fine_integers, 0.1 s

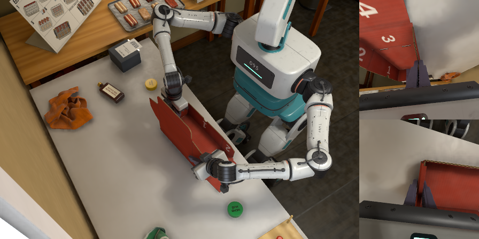R 449 -136 20, 0 1 -100, 2 100 1, 14. L 534 88 76, -2 -72 -70, 100 -1 -1, 2. Base. Camera 959 613 1388, -32 -45 -84, -78 62 -3
44859,-13610,1984,279,31378,218,1362,53431,8789,7587,17631,17485,-7587,240,0,0,0

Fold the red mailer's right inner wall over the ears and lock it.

44928,-13520,1326,381,31431,54,1318,53353,8939,6997,17822,17519,-7559,0,-1,15,5
